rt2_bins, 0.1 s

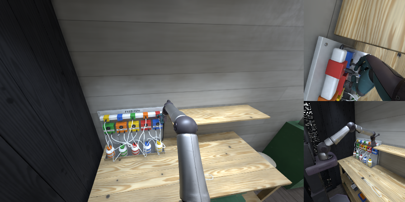R 804 -18 397, 47 68 -56, 0 -64 -77, 6, tips 17 32 106, 18 62 108, 7 44 74, -10 40 66, -21 39 59. Base. Camera 35 142 1011, 87 -11 -47, -13 -99 0

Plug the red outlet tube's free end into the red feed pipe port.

0 128 128 128 128 128 128 241 128 130 128 128 127 128 128 128 128 128 128 128 128 128 128 128 128 128
